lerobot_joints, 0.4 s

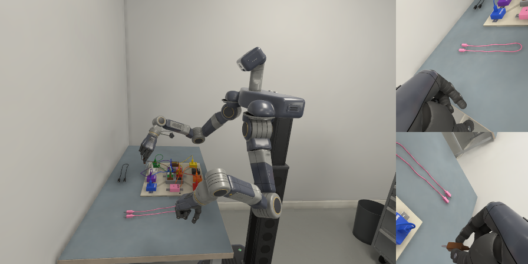R joints 33 50 -52 78 67 -75 -75, 585 -112 989, 41 0 -91, 0 100 0, 1, tips 15 35 124, 16 57 125, 6 45 64, -10 43 57, -22 42 52. L joints 91 31 -52 102 65 -103 -47, 361 368 964, -8 -11 -99, -82 57 0, 9, tips 14 -30 124, 15 -64 125, 6 -44 74, -10 -40 66, -21 -39 60. Torso joints 649. Base. Camera 427 1033 1485, -11 -96 -27, -99 10 5
{"right_j1.pos": 32.5, "right_j2.pos": 50.5, "right_j3.pos": -51.6, "right_j4.pos": 78.2, "right_j5.pos": 66.8, "right_j6.pos": -75.4, "right_j7.pos": -74.6, "right_grip.pos": 1, "right_thumb_x.pos": 15.4, "right_thumb_y.pos": 34.8, "right_thumb_z.pos": 124.4, "right_index_x.pos": 16.2, "right_index_y.pos": 57.1, "right_index_z.pos": 125.3, "right_middle_x.pos": 6.5, "right_middle_y.pos": 44.9, "right_middle_z.pos": 63.7, "right_ring_x.pos": -10.2, "right_ring_y.pos": 42.8, "right_ring_z.pos": 56.7, "right_little_x.pos": -21.9, "right_little_y.pos": 41.8, "right_little_z.pos": 51.5, "left_j1.pos": 90.8, "left_j2.pos": 31.0, "left_j3.pos": -52.1, "left_j4.pos": 102.1, "left_j5.pos": 64.9, "left_j6.pos": -103.5, "left_j7.pos": -46.7, "left_grip.pos": 10, "left_thumb_x.pos": 14.4, "left_thumb_y.pos": -29.7, "left_thumb_z.pos": 124.0, "left_index_x.pos": 15.4, "left_index_y.pos": -64.3, "left_index_z.pos": 125.0, "left_middle_x.pos": 6.1, "left_middle_y.pos": -43.7, "left_middle_z.pos": 74.0, "left_ring_x.pos": -9.7, "left_ring_y.pos": -40.0, "left_ring_z.pos": 66.2, "left_little_x.pos": -21.4, "left_little_y.pos": -39.0, "left_little_z.pos": 59.7, "t1.pos": 649.5, "forward.pos": 0.0, "left.pos": 0.0, "turn_left.pos": 0.0}

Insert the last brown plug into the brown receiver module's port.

{"right_j1.pos": 43.1, "right_j2.pos": 55.2, "right_j3.pos": -47.6, "right_j4.pos": 89.6, "right_j5.pos": 73.7, "right_j6.pos": -87.4, "right_j7.pos": -71.9, "right_grip.pos": 0, "right_thumb_x.pos": 17.6, "right_thumb_y.pos": 51.9, "right_thumb_z.pos": 119.0, "right_index_x.pos": 19.3, "right_index_y.pos": 40.2, "right_index_z.pos": 118.8, "right_middle_x.pos": 6.5, "right_middle_y.pos": 44.9, "right_middle_z.pos": 62.8, "right_ring_x.pos": -10.3, "right_ring_y.pos": 42.9, "right_ring_z.pos": 56.5, "right_little_x.pos": -21.6, "right_little_y.pos": 41.9, "right_little_z.pos": 51.4, "left_j1.pos": 90.8, "left_j2.pos": 31.0, "left_j3.pos": -52.1, "left_j4.pos": 102.1, "left_j5.pos": 64.9, "left_j6.pos": -103.5, "left_j7.pos": -46.6, "left_grip.pos": 9, "left_thumb_x.pos": 14.7, "left_thumb_y.pos": -30.3, "left_thumb_z.pos": 123.9, "left_index_x.pos": 14.8, "left_index_y.pos": -64.0, "left_index_z.pos": 124.8, "left_middle_x.pos": 5.7, "left_middle_y.pos": -43.9, "left_middle_z.pos": 73.8, "left_ring_x.pos": -9.7, "left_ring_y.pos": -40.0, "left_ring_z.pos": 66.3, "left_little_x.pos": -21.2, "left_little_y.pos": -39.0, "left_little_z.pos": 59.8, "t1.pos": 649.4, "forward.pos": 0.1, "left.pos": 0.0, "turn_left.pos": 0.0}
